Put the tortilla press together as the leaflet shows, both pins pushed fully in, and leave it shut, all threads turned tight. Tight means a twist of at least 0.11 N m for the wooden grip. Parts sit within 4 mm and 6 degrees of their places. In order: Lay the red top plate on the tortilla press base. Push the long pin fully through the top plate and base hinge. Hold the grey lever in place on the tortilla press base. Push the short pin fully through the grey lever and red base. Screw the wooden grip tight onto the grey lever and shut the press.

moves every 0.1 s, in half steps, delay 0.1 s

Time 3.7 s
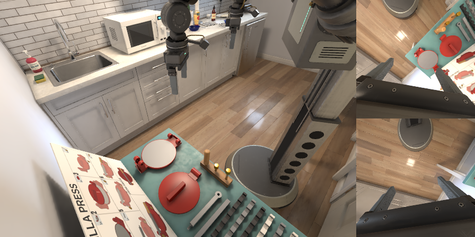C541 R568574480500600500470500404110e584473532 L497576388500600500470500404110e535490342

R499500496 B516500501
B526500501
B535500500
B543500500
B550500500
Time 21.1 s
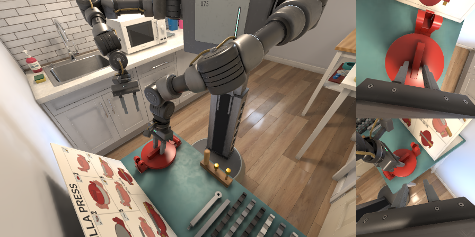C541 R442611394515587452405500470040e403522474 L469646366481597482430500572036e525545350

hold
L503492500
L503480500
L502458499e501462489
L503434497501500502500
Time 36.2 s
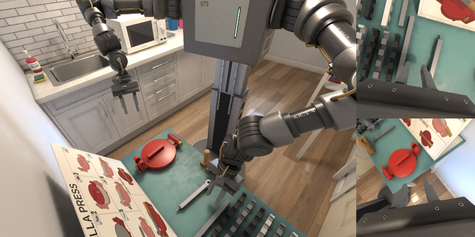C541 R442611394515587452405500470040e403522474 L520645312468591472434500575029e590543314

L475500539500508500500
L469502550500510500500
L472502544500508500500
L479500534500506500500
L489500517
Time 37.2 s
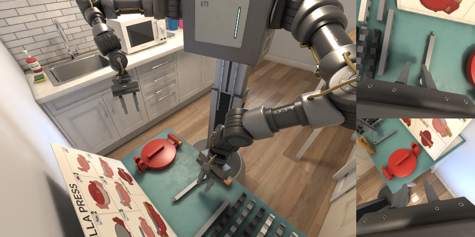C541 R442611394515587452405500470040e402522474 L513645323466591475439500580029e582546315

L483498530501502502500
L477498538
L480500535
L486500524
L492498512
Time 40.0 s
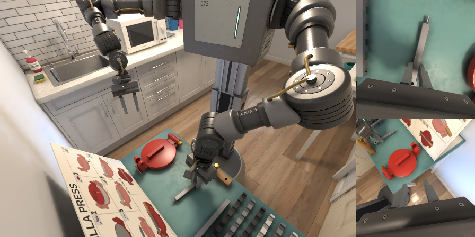C541 R442611394515587452405500470040e403522474 L507654329483598488440499580016e566549320

L500492500
L500478500
L500452500
L498424501
R506498498502500496500 L500406503500502500500
R515498493503500487500 L501398507503508500500
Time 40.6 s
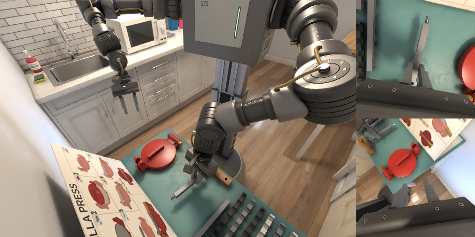C541 R442611394515587453405500470040e402522474 L507643329483598488440499580016e567543319

R531496484507502474500 L501406517504524502500
R553492474514504457500 L501424533507544505500
R569488464520504446500 L501438548509564508500e534454487
R578486459525504440500 L502450558510578512500e535464489
R579484457530502439500 L502454561508584516500
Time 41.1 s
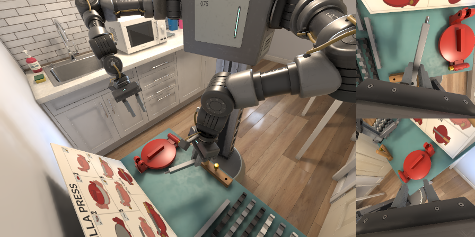C541 R454609388541583461409533474040e403524468 L507623337477597500470493595016e573529315

R579482460532502439500 L503456566508586522500
R577482461537500441500 L503454566506586526500
R576482463538498442500 L503454566504584530500
R576480460540494445500 L500454562503580531500
R574480461542492447500 L501458557501570533500
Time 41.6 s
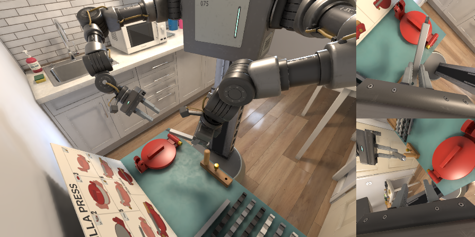C541 R473605378578560484439579493040e409533451 L508613353468591525543491590016e582525313

R573480462544490450500 L502468543502554527500
R567480465544490453500 L502480527503534519500
R558480470538490461500 L502488514501516510500
R542486478527492473500 L499494506501506504500e503494500
R522492489516494484500 L500498503
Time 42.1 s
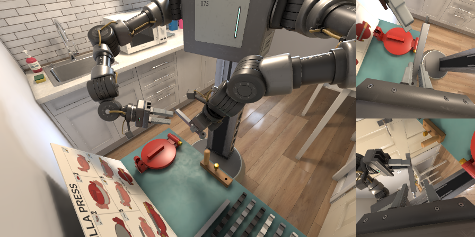C541 R489600368596527506472594520040e423546430 L508607361463585538572500570016e587525312

R509496498508496494500
hold
hold
hold
R511502501
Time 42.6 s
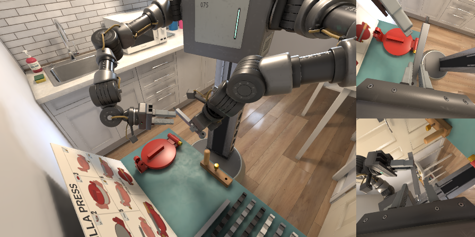C541 R491600368597522510476594525040e427548425 L508607361464585538572500569016e587524313

R521504503
R535506505
R544508505499502498500
R542506507
R531506506
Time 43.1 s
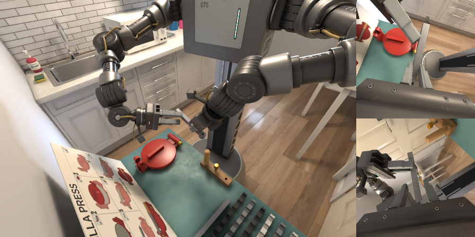C541 R498601368597522509477594524040e428551426 L508607361464585538572500569016e587524313

R515502503
hold
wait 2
R501498502500500500460
hold
hold
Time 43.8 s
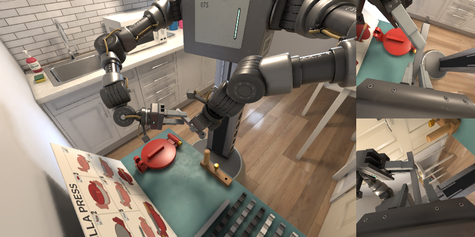C541 R501601369597522509477594524040e428553426 L508607361464585538572500569016e587524313

R500500500
hold
hold
L501498502500500500524
hold
hold
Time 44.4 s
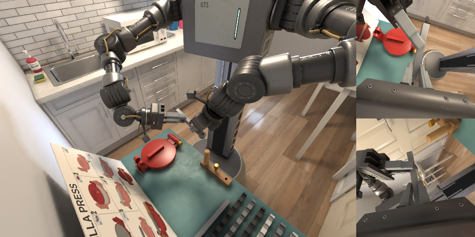C541 R501601369597522509477594524016e428553426 L508607361464585538572500570016e587524313

L500500500
hold
hold
L502494499
L506484495
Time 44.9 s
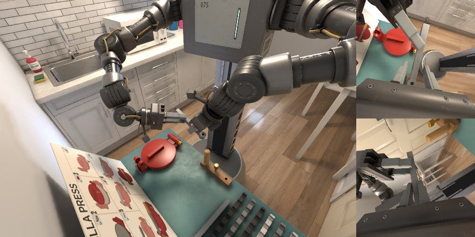C541 R501602369597522509476594525016e428553426 L508607361464585538572500570040e587524313

L517470486500496503496
R498500501498500501500e498490501 L528462477499492506500
R494506499498506510500 L538476471500480513500
R487514497495516522500 L546506467502462524500
R479524494494526536500 L552540469505446537500
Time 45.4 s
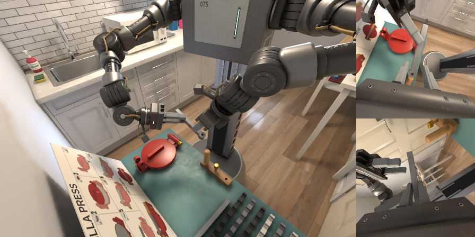C541 R500602369597525508474594524016e427552427 L513601356458583535567503574036e598521312

R470530492493532548500 L557558468509438545500
R462532492491536552500 L560564468511436548500
R460532492490538553500 L560566466514438551500e646608571
R458532493490538553500 L560566466516442554500e606598570
R455530493488538554500 L560566463518446556500e568598566
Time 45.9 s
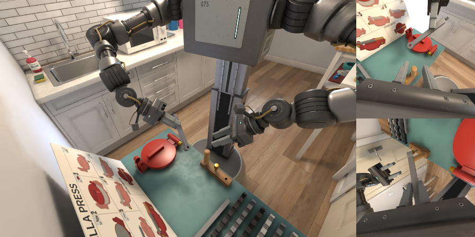C541 R493610367578559481447580530016e418546438 L526614349420559510521511597036e636546322

R452532493488540554500 L551572465515454550500
R451528491488540554500 L529578476510468536500
R450530493489540556500 L507576486505482525500
R451528494489540556500 L489564493503492513500
R452524496488540554500 L486546499
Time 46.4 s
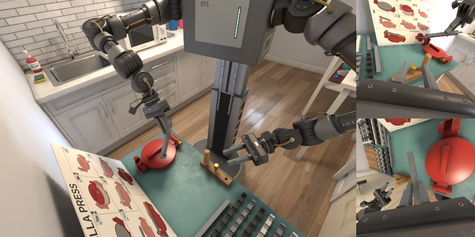C541 R481618365532583454428553546016e416541438 L536632341405528486486501599036e643569333

R451522497485540554500 L490524501
R453522497487538553500
R459524498487534547500e594500403
R469526497490528537500e599498409
R480534498492516525500e574504438
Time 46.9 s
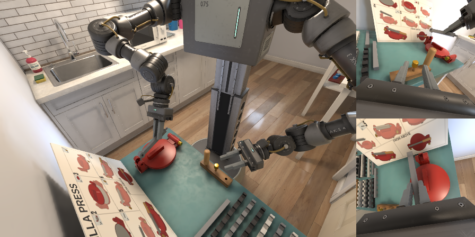C541 R470624365478580444429527566016e431540419 L534638341405526485484500599036e639574335

R489536499496508514500
R494530502 L498500501
R497518503
hold
hold
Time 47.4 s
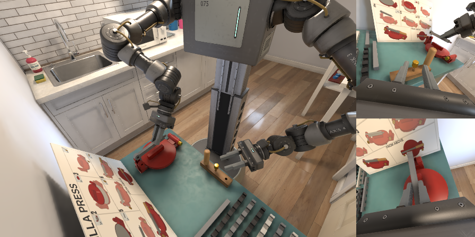C541 R467631364465575443432521570016e441543412 L534638341405526485484500599036e639574335

hold
hold
hold
L500498503
hold
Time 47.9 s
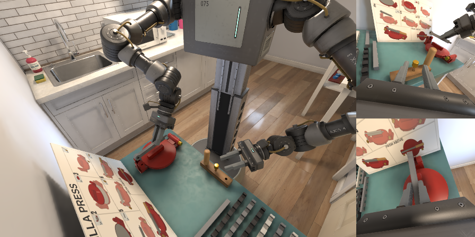C541 R467632364465575444432521570016e441543412 L534638341405526485484500599036e639574335

hold
hold
L492502499
R501502502 L480504498
R500506503 L468508496
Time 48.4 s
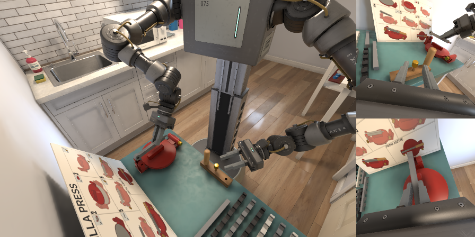C541 R467631364465575444432521570016e441543412 L534638341405526485484500599036e639574335

R500508503 L461510494
R497508503497502500500 L468508496499500498500
R497508503498502501500 L482506497
R498510504504500505500 L494502499
R500510503511500509500 L498500501
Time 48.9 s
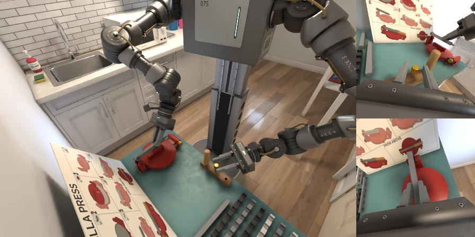C541 R467634365464574443433522571016e441545412 L526640340405526485484500599036e633577334

R503512500516500516500
R503510497518500519500e562498461
R503508497516500516500e559490464
R502502499512500514500e545486470
hold
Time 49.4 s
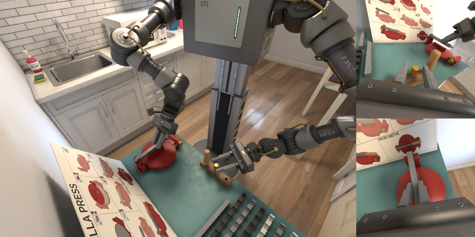C541 R467637364455576454431504572016e453544404 L526640340405526485484500599036e633578334

hold
hold
hold
hold
L500500500500500500464
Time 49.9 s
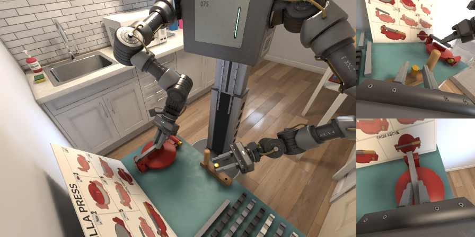C541 R467637365454576455431501572016e454544404 L526640340405526485484500599036e633578334

hold
hold
hold
hold
hold
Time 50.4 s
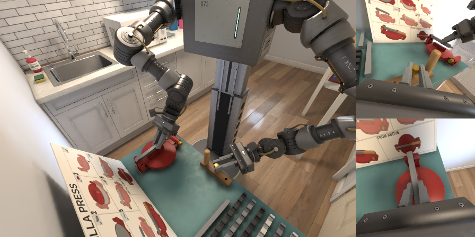C541 R467637365454576455431501572016e454544404 L526640340405526485484500599017e633578334

R500502500 L500492500
R500506500 L500480500
R500510500 L500458500
R500514500 L500434500e517458483
R500512500 L493422498509498498500
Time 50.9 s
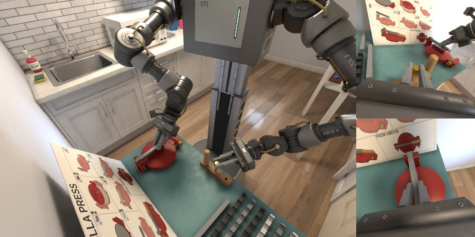C541 R467639364454576455431501572016e454546404 L526633340405527485484500599016e635573332

R500506500 L482432494525494495500
L465456490542490488500
L450482484561484483500
L442498481572478477500
L438506479575470474500e430462457
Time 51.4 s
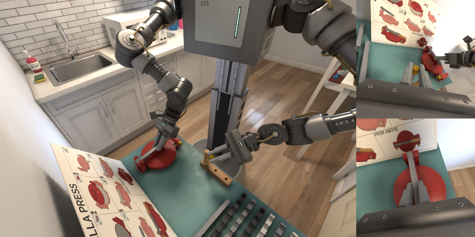C541 R467640364454576455431501572016e454546404 L518623337409539488475470592016e634565327

L438508479573466472500e419458456
L438508479573462472500
L440508478571458469500
L441508479568454469500
L441506479564448467500
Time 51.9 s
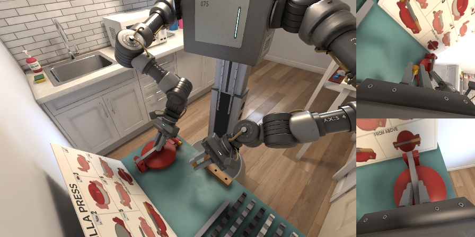C541 R467640364454576455431501572016e454546404 L501625331426567495437434541016e609554316

L442506481563446466500
L441506479557442465500
L442506481554440465500e376472505
L441506482550438463500
L442504481544436463500
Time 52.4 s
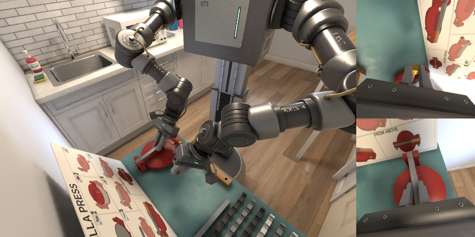C541 R467640364454576455431501572016e454546404 L488627327447585501417448481016e586549315

L443508485539438465500
L447514492531444469500
L448524507521458475500
L452536524511476485500
L456546537503488495500
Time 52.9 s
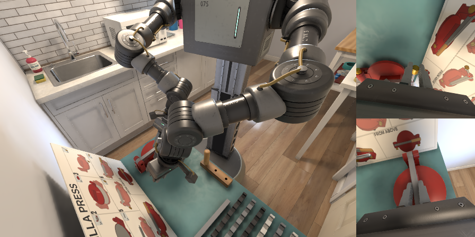C541 R467640364454576455431501572016e454546404 L473632326469595508428482433016e552548326

L460552539
L466544534
L476532525
L486514514
L495506507
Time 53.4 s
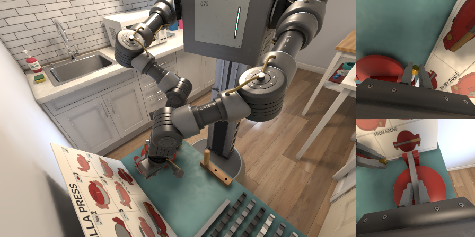C541 R467640364454576455431501572016e454546404 L466641333469595507429482432016e544554333

hold
hold
hold
L500498500502500499500
L498500501
L495500504
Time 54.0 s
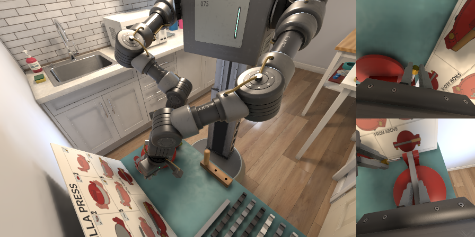C541 R467640364454576455431501572016e454546404 L465642334470595507429483432016e544554334

L494500508
L489500512
L486500517
L481498521
L480498522
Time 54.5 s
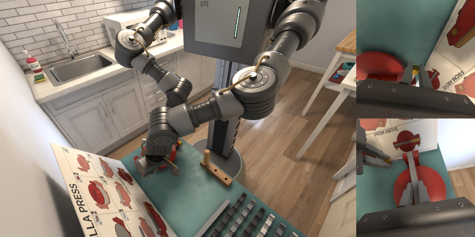C541 R467640364454576455431501572016e454546404 L463642336470595508429483432016e541554336

L480498522
L480500522
L480498522500500500500
L483498520
L486498514
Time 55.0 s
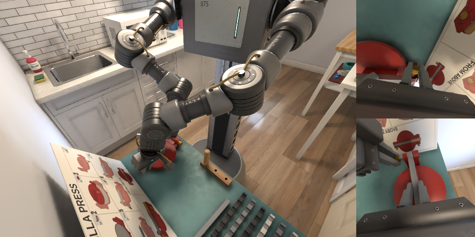C541 R467640364454576455431501572016e454546404 L457642342470595508429483432016e535555342

L492500509
hold
L498498504500500500500
hold
hold
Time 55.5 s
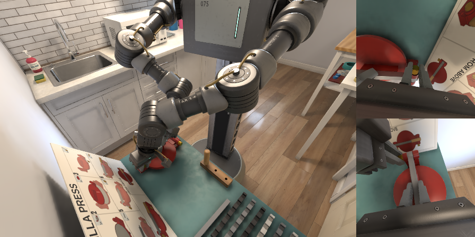C541 R467640364454576455431501572016e454546404 L456642343470595507429483432016e534555343

L498500504500500500520
hold
hold
hold
hold
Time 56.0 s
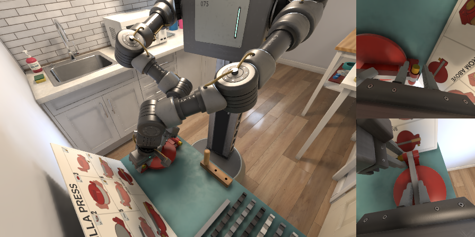C541 R467640364454576455431501572016e454546404 L456642343471595507429483432036e534555343

L502498499
L503492497
L507482496
L519466495500500500508
L536448493499502498500e532466455
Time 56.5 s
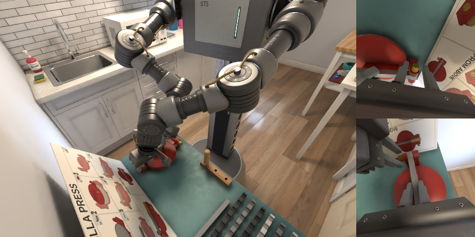C541 R467640364454576455431501572016e454546404 L457640343470595507429483432036e535554342

L559442495498506494500
L583450503497510490500
R500496500503500497500 L603462511494512487500
R500492500508500494500 L614470514493514485500
R498484501514500486500 L618472516493514482500e556462458
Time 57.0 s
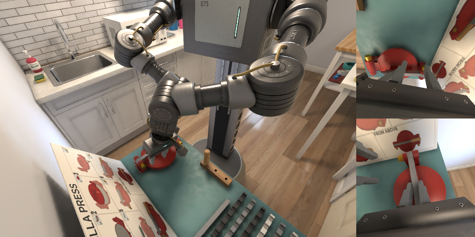C541 R467639364455578457431500572016e453545405 L478627344478598505423486438044e550545327

R497476500520500478500 L619474518493516482500e552446462
R496470498525500474500 L620476519495516481500e546432467
R495468497527500473500 L622476518495516481500e542428473
R494468492527500473500 L618478516495514481500e533438480
R492468491527500473500 L609486515496514483500e528448484
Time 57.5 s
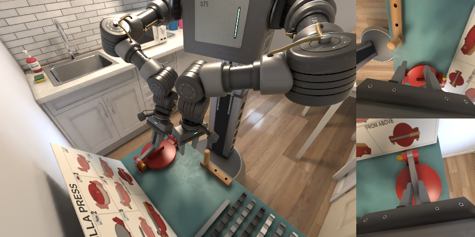C541 R466634364472592473431500572016e444537409 L504621347491600501415493448044e560534320

R489468491527502473500 L587500513498512486500e519462492
R489470491525502471500 L557518509499508490500e509486495
R488472489525500471500 L529524504
R487474487527500473500 L513522503
R484474484527500473500
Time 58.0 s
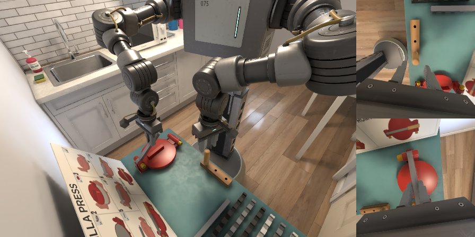C541 R464627362497600496431501572016e439531412 L520623350499600500411499454044e564527318

R484476484526500475500 L500504500
R484480487523500478500
R488486489519500482500
R492490491511500488500
hold
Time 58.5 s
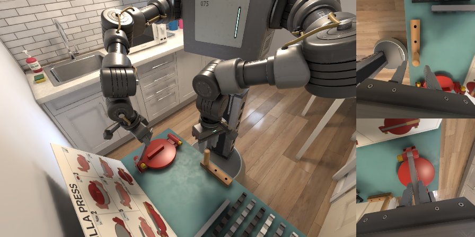C541 R461622358517597516431500572016e448531405 L520624350500600500411500454044e564528318

hold
hold
hold
hold
hold
L500506500
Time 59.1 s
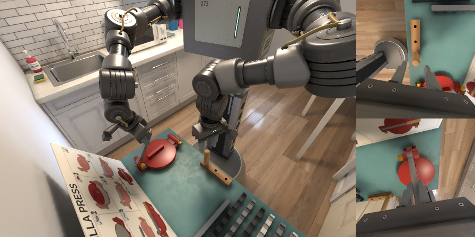C541 R461622358518597517431500572016e451531404 L520624350500600500411500454044e564528318

L500516500
L500528500
L500538500500500497500
L500544500
L500542500
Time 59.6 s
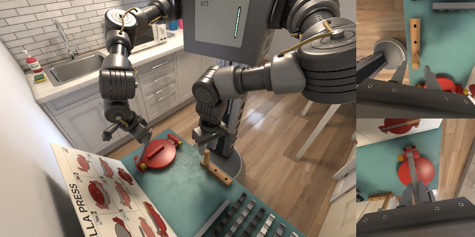C541 R461622358518597517431500572016e451531404 L520630350501600500411501454044e563533319

L500534500
L500522500
L500512500
hold
hold
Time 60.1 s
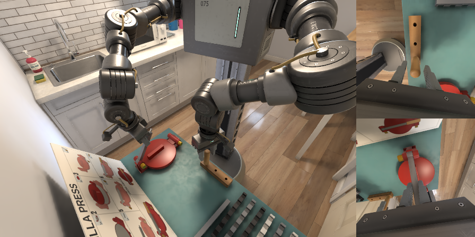C541 R461622358518597517431500572016e451531404 L520637349501600500411501454044e563537319

hold
L501500502500500500460
L501500502500500500460
L500500500500500500460
hold
hold
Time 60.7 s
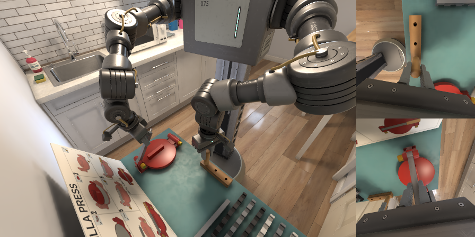C541 R461622358518597517431500572016e451531404 L520637350501600500411501454022e563538319

hold
L500494500
L500484500
L497464503498498501500
L490444506497492503500
L473430515494482508500e484448503
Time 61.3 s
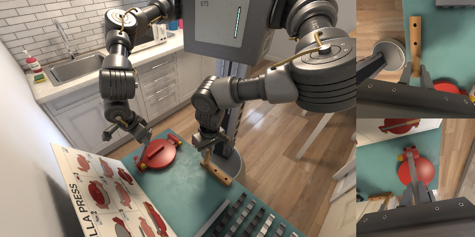C541 R461622358518597517431500572016e451531404 L520634349500600500411500454022e563535319

L454426526489466515500e462448514
L434424537485454523500e442438528
L422426541485446528500e425428542
L419426544486444530500e419426552
L419426544489442533500e416420565
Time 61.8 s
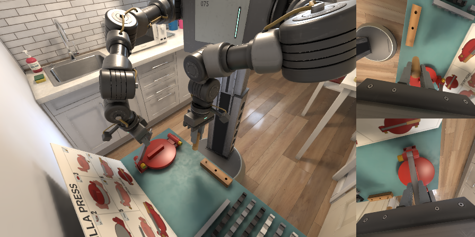C541 R461622358518597517431500572016e451531404 L508616356487598488430483431022e553521324

L419426544491444536500e419418575
L419424544494444539500e421408592
L422426544495446541500e427422597
L421428543496448542500e434430602
L430446535500456537500e448456585
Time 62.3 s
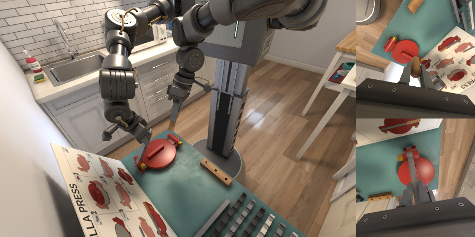C541 R461622358518597517431500572016e451531404 L488597367468590470479462410022e533500344

L443470522500468528500e462482560
L460502508501480520500
L474530493
L485540489
L492532491
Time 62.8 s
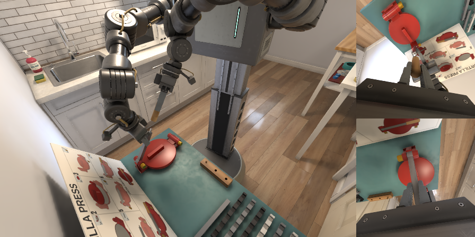C541 R461622358518597517431500572016e451531404 L474594371458581460510461409022e523500356

L496518495500500500500
hold
L500502500
hold
hold
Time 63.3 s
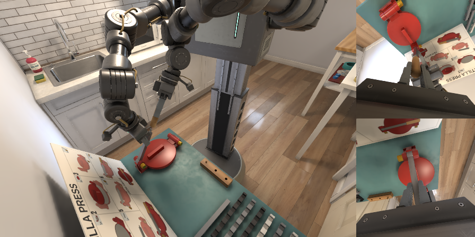C541 R461622358518597517431500572016e451531404 L473597370457581460510461409022e523502356

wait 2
L500500500
L499502498
L496506495498500501500
L493510495
L493514495
L492516494
